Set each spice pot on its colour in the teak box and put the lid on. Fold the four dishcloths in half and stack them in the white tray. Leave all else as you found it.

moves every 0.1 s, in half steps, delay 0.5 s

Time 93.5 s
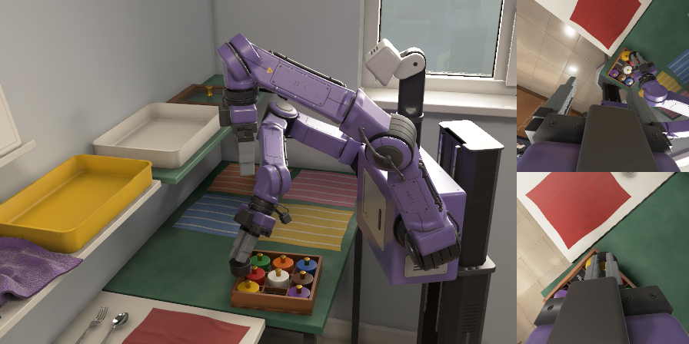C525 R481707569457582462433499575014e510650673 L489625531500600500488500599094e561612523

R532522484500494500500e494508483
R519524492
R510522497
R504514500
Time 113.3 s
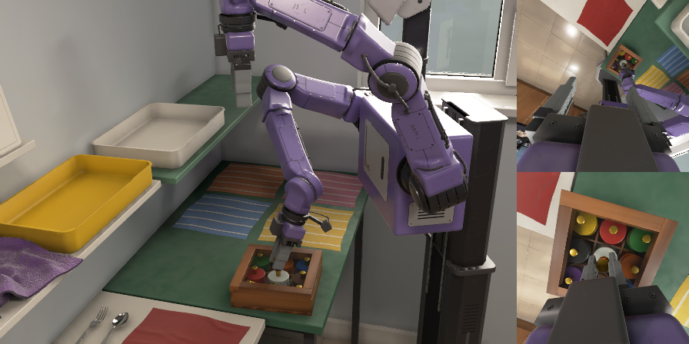C525 R504717578466594492478500597023e507618650 L489590531500600500488500599094e561577523

hold
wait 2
R500494500e503490496 L500494500
R500482500e503478496 L500482500e500484500
R500466500e502462496 L500464500e500466500
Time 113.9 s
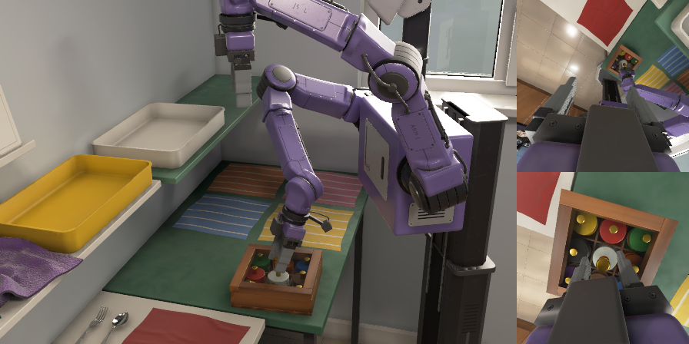C525 R504717578466594492478500597050e507617650 L489590531500600500488500599094e561577523

R500448500e502448500 L500448500e498452502
R500434500e502438502 L502434502e493446511
R500434500e502438504 L500434502e493448511
R500440500e502442502 L500440502e495448507
R500448500e500448500 L500446500e498448500
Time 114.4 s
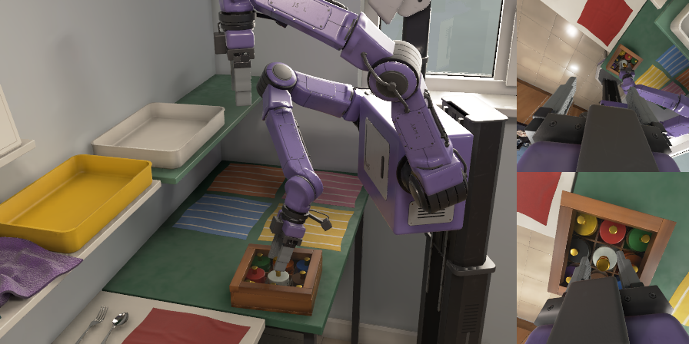C525 R504715578466594492478500597050e508616650 L489588531500600500488500599094e561576523

R500450500e500448500 L500448498e500448500
R502450500e500450500 L500448498e502448498
R502448500e500448500 L500448500e502446500
R502450500e498450498 L500450502e503446496
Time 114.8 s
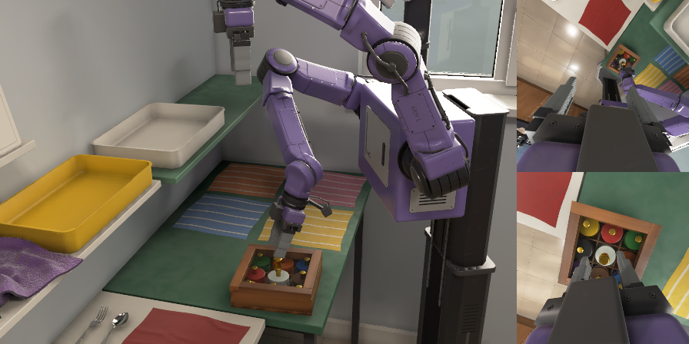C525 R504706578466594492478500597050e508606650 L489579531500600500488500599094e560568525

R500460500e498456496 L500460502e509446489
L500476500e507464489
hold
R500498500
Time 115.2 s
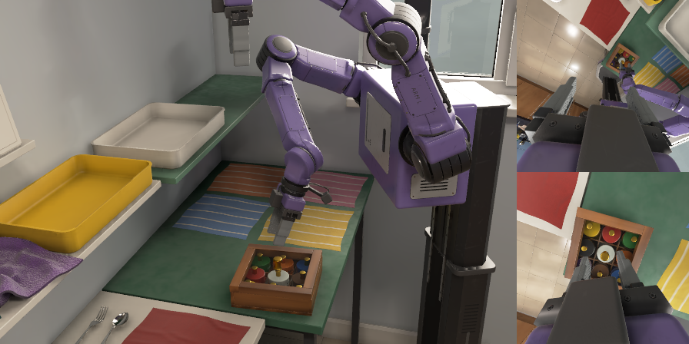C525 R504696578466594492478500597050e508598650 L489569531500600500488500599094e560559525

hold
hold
hold
hold
